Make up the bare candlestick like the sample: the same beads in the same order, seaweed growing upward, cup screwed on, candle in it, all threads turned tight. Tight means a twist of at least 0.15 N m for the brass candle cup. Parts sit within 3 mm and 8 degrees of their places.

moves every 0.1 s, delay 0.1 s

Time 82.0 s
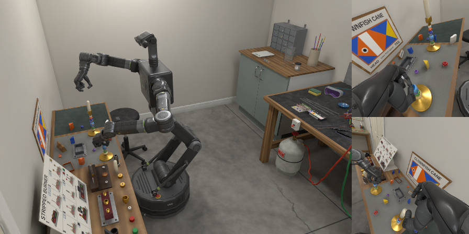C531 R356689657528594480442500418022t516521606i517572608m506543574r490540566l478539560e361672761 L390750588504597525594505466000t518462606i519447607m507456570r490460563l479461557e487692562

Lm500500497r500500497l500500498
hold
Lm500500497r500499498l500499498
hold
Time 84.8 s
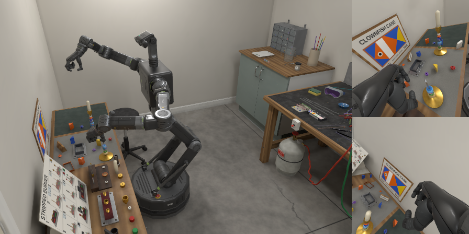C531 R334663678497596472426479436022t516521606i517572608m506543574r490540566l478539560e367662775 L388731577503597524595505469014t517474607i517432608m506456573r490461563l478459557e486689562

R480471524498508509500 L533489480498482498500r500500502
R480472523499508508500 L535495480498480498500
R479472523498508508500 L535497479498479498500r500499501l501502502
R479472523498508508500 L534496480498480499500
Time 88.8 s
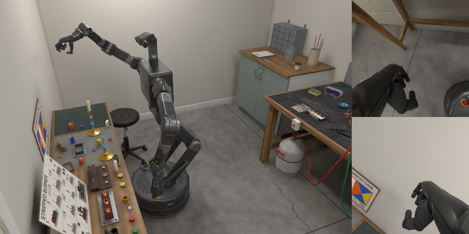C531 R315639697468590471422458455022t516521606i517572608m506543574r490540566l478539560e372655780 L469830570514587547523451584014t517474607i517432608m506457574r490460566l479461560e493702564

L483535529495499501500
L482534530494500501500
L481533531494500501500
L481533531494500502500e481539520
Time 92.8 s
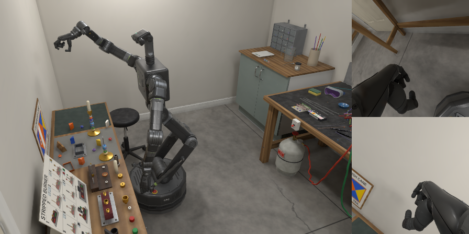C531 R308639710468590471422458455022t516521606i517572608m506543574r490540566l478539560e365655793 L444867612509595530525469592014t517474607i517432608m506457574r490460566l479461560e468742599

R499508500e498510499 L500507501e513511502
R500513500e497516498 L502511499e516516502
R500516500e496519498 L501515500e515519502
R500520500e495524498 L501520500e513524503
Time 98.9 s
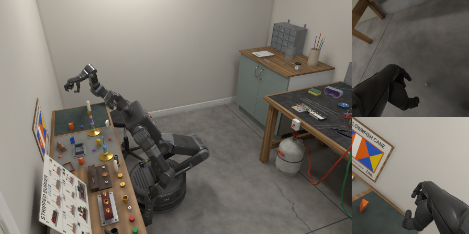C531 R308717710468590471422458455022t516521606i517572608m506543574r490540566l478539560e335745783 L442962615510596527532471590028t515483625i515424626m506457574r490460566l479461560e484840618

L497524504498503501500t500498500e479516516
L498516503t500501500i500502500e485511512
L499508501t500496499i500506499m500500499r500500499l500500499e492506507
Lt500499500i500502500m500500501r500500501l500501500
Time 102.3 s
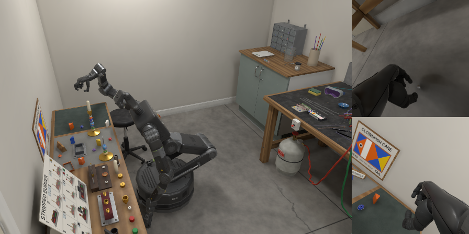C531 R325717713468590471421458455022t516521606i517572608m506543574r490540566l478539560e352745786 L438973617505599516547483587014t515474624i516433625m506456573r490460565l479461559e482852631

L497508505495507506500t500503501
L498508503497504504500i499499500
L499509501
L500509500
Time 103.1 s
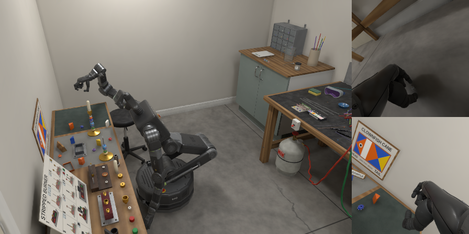C531 R325717713468590471421458455022t516521606i517572608m506543574r490540566l478539560e352745786 L437980618497600508557495582017t515476625i515431625m506456574r490460566l479461560e469856636

hold
hold
L500500500
L500501500
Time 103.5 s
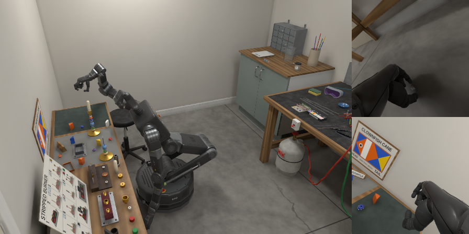C531 R325717713468590471421458455022t516521606i517572608m506543574r490540566l478539560e352745786 L437980618497600508557495582017t515476625i515431625m506456574r490460566l479461560e468856636

L500502501
hold
L500500500
hold
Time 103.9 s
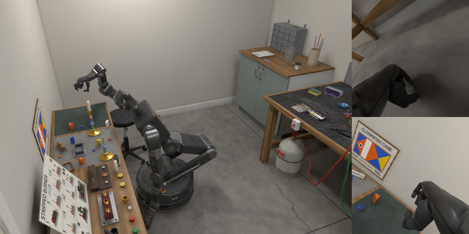C531 R325717713468590471421458455022t516521606i517572608m506543574r490540566l478539560e352745786 L437981618497600508557495582017t515476625i515431625m506456574r490460566l479461560e465856637

hold
L501499499t500496500i500502500
L502499499
Lt500492498i501506499m500500498r500499498l500500498
Lt500493498i501507498m500500497r500500497l500500497
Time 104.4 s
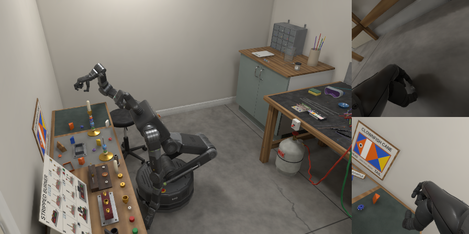C531 R325717713468590471421458455022t516521606i517572608m506543574r490540566l478539560e352745786 L437981618497600508557495582014t515473625i515432625m506456574r490460566l479461560e465856637

Lt500501500i500501500m500500501r500500501l500500501
Lt500501501i500499501m500500502r500500501l500500501
Lt500497500i500502500m500500499r500499499l500500499
Lt500498501i500502501m500500501r500500501l500500501
Lt500497500i500503500m500500501l500500501
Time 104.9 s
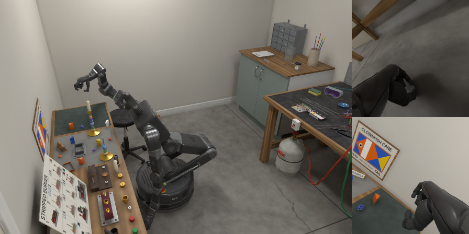C531 R325717713468590471421458455022t516521606i517572608m506543574r490540566l478539560e352745786 L437981618497600508557495582006t515468624i516437625m506456573r490459564l479461558e465856637

Lt500497501i500503501
Lt500496500i500505500
Lt500501500i500503500
Lt500496498i500504498m500500499r500500499
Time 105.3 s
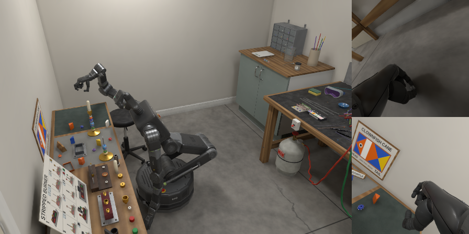C531 R325717713468590471421458455022t516521606i517572608m506543574r490540566l478539560e352745786 L437981618497600508557495582003t515466625i516439626m506457574r490460566l478461560e465856637

Lt501491497i501508497m500500497r500500497l501500497
Lt501490497
Lm500500497r500500497
Lm500500497r500500497l501500497
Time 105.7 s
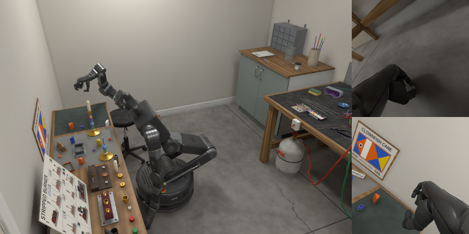C531 R325717713468590471421458455022t516521606i517572608m506543574r490540566l478539560e352745786 L437981618497600508557495582002t515465624i516441625m506456572r490460564l479461557e465856637

Lm500500497r500500497
Lm500500497r500500497
Lm500500497r500500497l500500498
hold
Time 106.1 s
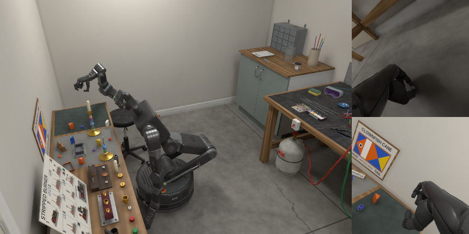C531 R325717713468590471421458455022t516521606i517572608m506543574r490540566l478539560e352745786 L437981618497600508557495582002t515465624i516441625m506456568r491460560l480461555e465856637

L500498500m500500497r500499498l500499498
L500496500
L500494500t500492498m500500497r499499498l500499499
L500493500
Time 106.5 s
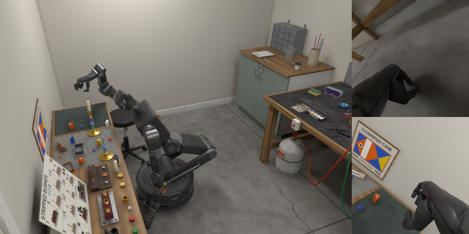C531 R325717713468590471421458455022t516521606i517572608m506543574r490540566l478539560e352745786 L437981618497600508557495582001t515465624i516441625m506456565r491459558l479460552e467856636

L500491500t500494498i501506498m500499498r499499499l500499499
L501488500m500499500r500498500e525494492
L500485499l500499500e526493492
L500486500m500500501
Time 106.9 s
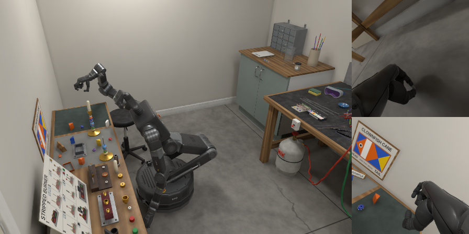C531 R325717713468590471421458455022t516521606i517572608m506543574r490540566l478539560e352745786 L437977618497600508557495582002t515465624i516441625m507455563r490458557l478459551e475854634

L499490500
hold
hold
hold
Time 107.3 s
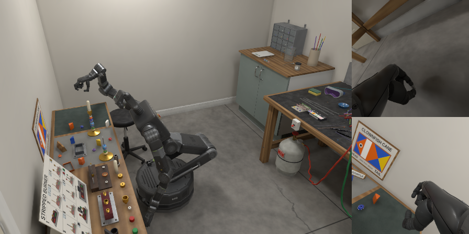C531 R325717713468590471421458455022t516521606i517572608m506543574r490540566l478539560e352745786 L437974618497600508557495582002t515465624i516441625m507455564r490457557l478458552e481852632

Lt501493498i501507498
L502496499501499500500r500500499
L505489498502498499500t501492498m500500499
L509482497503497498500
L511475496503496497500
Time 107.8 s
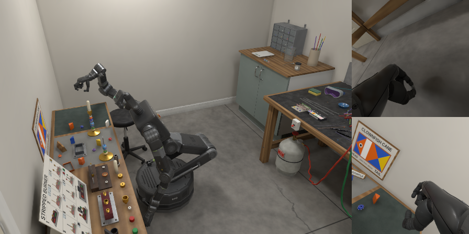C531 R325717713468590471421458455022t516521606i517572608m506543574r490540566l478539560e352745786 L438972617497600509556494583002t515465624i516441625m507455563r490457557l478458552e484851632

L513472495504495497500
L514470495504495497500
L514470495505495497500e525478475
L514470496505495497500e521478473
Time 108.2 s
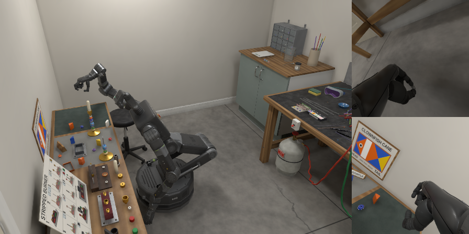C531 R325717713468590471421458455022t516521606i517572608m506543574r490540566l478539560e352745786 L443962616501599514550488585002t515464624i516441625m507455563r490457556l478458552e496845626

L514470496505495497500
L515470496505495496500
L514470495505495496500
L514472495505495497500
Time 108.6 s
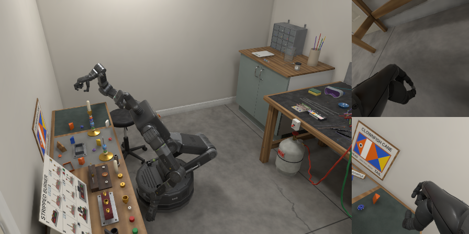C531 R325717713468590471421458455022t516521606i517572608m506543574r490540566l478539560e352746786 L448950614504598520544480588002t515464624i516440625m507455563r490457556l478458552e504836617

L512476496504496498500
L509481497503497498500
L505487499502498498500
L503493499
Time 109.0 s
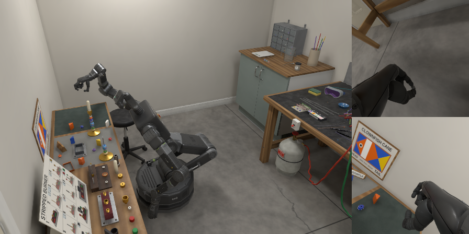C531 R325717713468590471421458455022t516521606i517572608m506543574r490540566l478539560e352746786 L453941613507596526538474589002t515464624i516440625m507455563r490457556l478458552e509828610

hold
hold
hold
R502497501 L499498500
R503493501e502495501 L499495500500500501500e502498505
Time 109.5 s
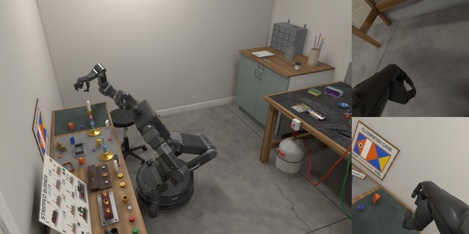C531 R325717713468590471421458455022t516521606i517572608m506543574r490540566l478539560e352746786 L454939613507596527537472589002t515464624i516440625m507455563r490457556l478458552e509826608

R504487502500500501500e504489502 L498490499e505494511
R504482502e507484504 L498485500e507490516
R504479502e509480505 L498481500499500501500e506487516
R502477501e510476506 L499478500e506484516
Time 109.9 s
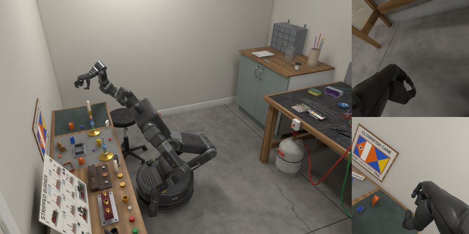C531 R326712714467590471422457455022t516521606i517572608m506543574r490540566l478539560e354741787 L452935612506596527537473589002t515464624i516440625m507455563r490457556l478458552e511824612

R502473501499500500500e511473505 L499474499e507480516
R502470501499500501500e511471504 L500470499e508478515
R501470501e511471503 L500470500e507478513
R500473500e511472503 L501474500e505479511
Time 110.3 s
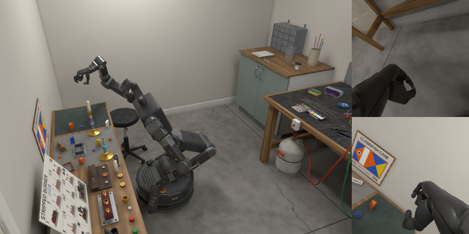C531 R327701714466589471422456455022t516521606i517572608m506543574r490540566l478539560e358731789 L452924612506596526537474589002t515464624i516440625m507455563r490457556l478458552e514817617

R500476500e510474504 L500477500e503481510
R501477500e510475504 L500477500e503480509
R501476501e510474503 L500476501e503480509
R501477501e510475503 L501477500t502493498l500500499e502480508
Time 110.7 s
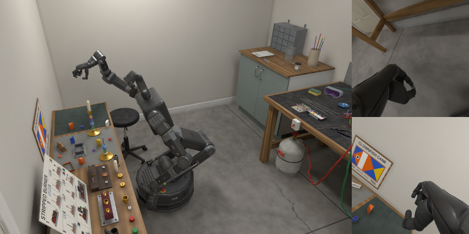C531 R327691714466589471422456455022t516521606i517572608m506543574r490540566l478539560e362720790 L452915612506596526537474589002t515464624i516440625m507455563r490457556l478458552e516809621

R501478500e509476504 L501478500e502480508
R501477500e509475503 L500477500e502480508
R500478500e509475503 L500477501e502480508
R500476500e509474502 L501475500e503479507
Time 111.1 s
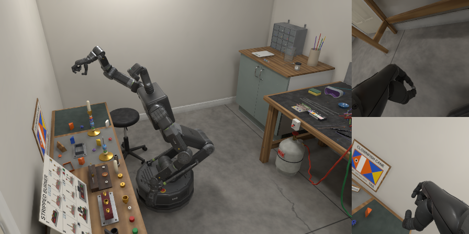C531 R327682714466589471422456455022t516521606i517572608m506543574r490540566l478539560e366710791 L452906612506596526537474589002t516464624i516441625m507455563r490458556l478458551e517801625

R500477500e508475502 L501477501e502480507
R500477500500500500500e508476501 L501477500e502480507
R500479500e508477502 L500478500e501481507
R500479500e507477502 L501478500e501481507
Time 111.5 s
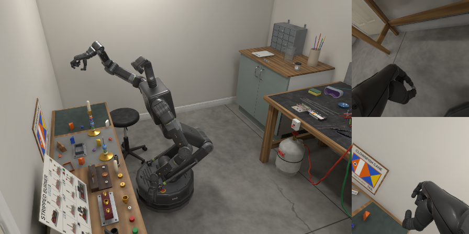C531 R327673714467590471422456455022t516521606i517572608m506543574r490540566l478539560e370698792 L452896612506596526537474589002t516464624i516441625m507455563r490458556l478458551e518791628

R499479500e507477502 L500479501e500481507
R499478500e507476501 L501478500e501480506
R499479500e507477501 L501478500e501480506
R499478500e506476500 L501477500e502480506
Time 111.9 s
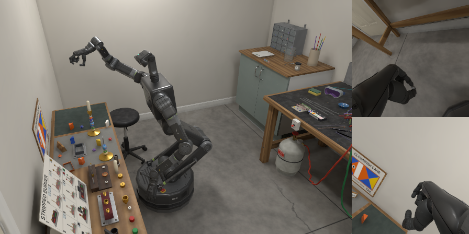C531 R327666714466590471422456455022t516521606i517572608m506543574r490540566l478539560e372691792 L452889612506596526537474589002t516464624i516441625m507455563r490458556l478458551e518785630

R499479500e506477500 L501479501e501481507
R499479500e506477500 L500478501e501481506
R499479500500500499500e505477500 L501478500e501480506
R499477499e505476499 L501476500500500499500e501479506
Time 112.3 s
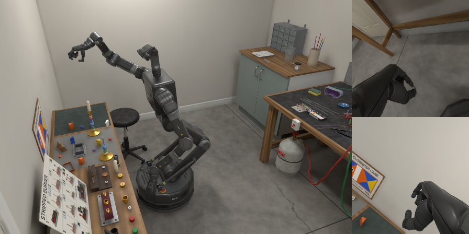C531 R326658714467590471422456455022t516521606i517572608m506543574r490540566l478539560e375682792 L453881613506596526537474589002t516464624i516441625m507455563r490458556l478458551e518778632

R499477499e505475499 L501477500e500479507
R499478499e505476500 L501477501e500480507
R499479500e505477501 L501478500e500480507
R499479500e504477500 L501478500e500480508
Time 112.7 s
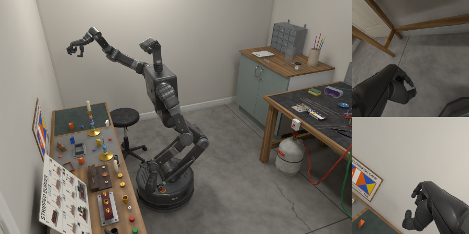C531 R326649714467590471422457455022t516521606i517572608m506543574r490540566l478539560e377673792 L453872613506596526537473589002t516464624i516441625m507455563r490457556l478458551e519770635

R498480499e504477500 L501478501e499480509
R498481499e503478501 L501480501e497480509
R499485500e503480502 L500484500e496482509
R499489500e502486502 L500489500t500493498i501508498e496489509
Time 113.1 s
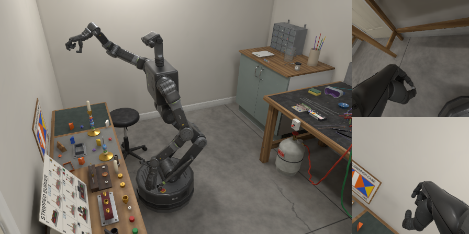C531 R326641713467590471422457455022t516521606i517572608m506543574r490540566l478539560e378662793 L453863613507596526537473589002t516464624i516441625m507455563r490458556l478458551e518760639

R499494500 L500493500500500499500e498495508
Le500499506
L500498500
hold
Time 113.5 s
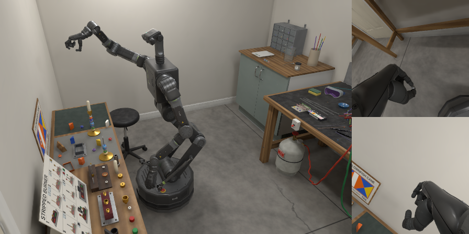C531 R325640713467590471422457455022t516521606i517572608m506543574r490540566l478539560e379660793 L454862613507596526537473589002t515465624i516441625m507455563r490458556l478458551e517759641

hold
hold
L495495504502502500500
L489490510503505500500
L481483516504508500500
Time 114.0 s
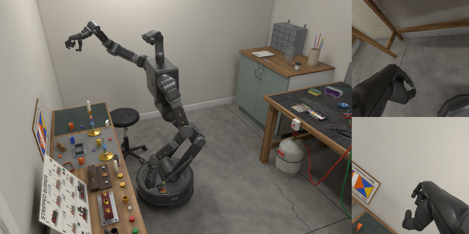C531 R325640713467590471422457455022t516521606i517572608m506543574r490540566l478539560e379660793 L453861614508596528538472588002t515465624i516441625m507455563r490458556l478458551e518759641

L476479521505511500500
L472474527506513500500
L470471530507515499500
L469468533508516500500
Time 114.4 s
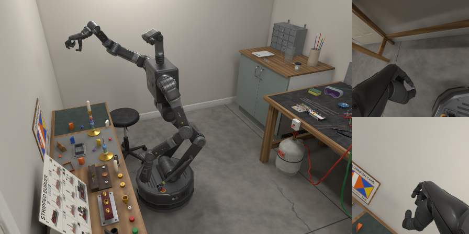C531 R325640713467590471422457455022t516521606i517572608m506543574r490540566l478539560e379660793 L444852623513594532551466579002t515465624i516441625m507455563r490458556l478458551e517758638

L471468534508517500500
L475467535508518501500
L477465536508519501500
L480465536508519501500
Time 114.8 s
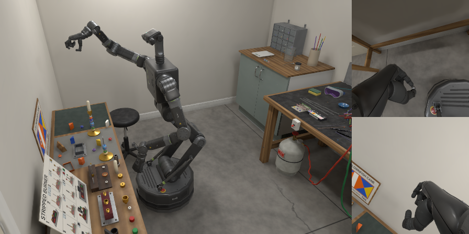C531 R325640713467590471422457455022t516521606i517572608m506543574r490540566l478539560e379660793 L432838639522590538569458559002t515465624i516441625m507455563r490457556l478458551e514758633

L481464535508519502500
L484464534507519502500
L485464534507519503500
L487464533506519504500
